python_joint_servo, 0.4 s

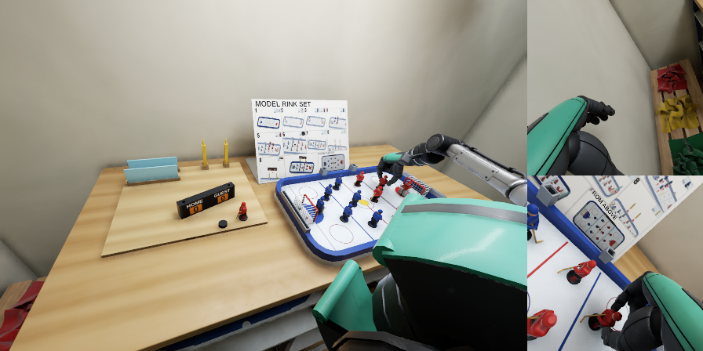R joints 105 123 -96 72 96 -49 -31, 194 -821 67, -5 -18 -98, 90 -44 3, 12, tips 15 29 124, 15 68 125, 7 45 62, -10 43 56, -22 42 51. L joints -35 61 86 127 89 -97 7, 314 462 233, 0 0 -100, -100 0 0, 96, tips 15 12 123, 21 -106 124, 4 -106 125, -13 -107 122, -28 -104 102. Torso joints 230. Base. Head -46 29. Camera 126 -65 439, 54 -63 -56, -71 -70 10
right.servo_j([1.829, 2.147, -1.676, 1.264, 1.676, -0.862, -0.541])
right.gripper.move(0.012)
right.move_thumb(0.015, 0.029, 0.124)
right.move_index(0.015, 0.068, 0.125)
right.move_middle(0.007, 0.045, 0.062)
right.move_ring(-0.010, 0.043, 0.056)
right.move_little(-0.022, 0.042, 0.051)
left.servo_j([-0.606, 1.060, 1.503, 2.208, 1.555, -1.694, 0.128])
left.gripper.move(0.096)
left.move_thumb(0.015, 0.012, 0.123)
left.move_index(0.021, -0.106, 0.124)
left.move_middle(0.004, -0.106, 0.125)
left.move_ring(-0.013, -0.107, 0.122)
left.move_little(-0.028, -0.104, 0.102)
torso.move(0.230)
base.move(0.000, 0.000, 0.000)
head.move(-0.799, 0.501)

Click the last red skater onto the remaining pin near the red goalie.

right.servo_j([1.764, 2.217, -1.547, 1.496, 1.585, -0.939, -0.329])
right.gripper.move(0.020)
right.move_thumb(0.015, 0.023, 0.124)
right.move_index(0.015, 0.072, 0.125)
right.move_middle(0.006, 0.044, 0.072)
right.move_ring(-0.010, 0.041, 0.062)
right.move_little(-0.021, 0.040, 0.057)
left.servo_j([-0.605, 1.062, 1.505, 2.207, 1.556, -1.695, 0.129])
torso.move(0.229)
head.move(-0.796, 0.500)
